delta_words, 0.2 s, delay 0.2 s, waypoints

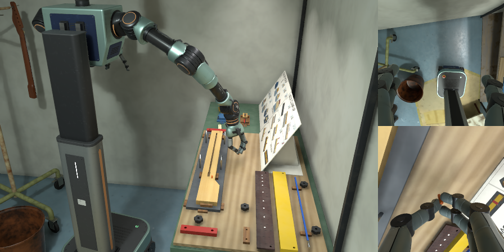R 242 849 1529, 24 97 -4, 89 -20 41, 0, tips 0 -8 145, 12 7 146, -12 4 145. L -464 633 2241, 0 100 0, 94 -1 -33, 126, tips 0 75 145, 12 -74 147, -12 -74 147. Base. Camera 936, 0 42 91, 100 0 0

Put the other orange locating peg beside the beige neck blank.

R right 7 down 6 tipaway 0 open 1t500504498i500493497m500500500 L right 7 down 1 tipaway 0 B509528546
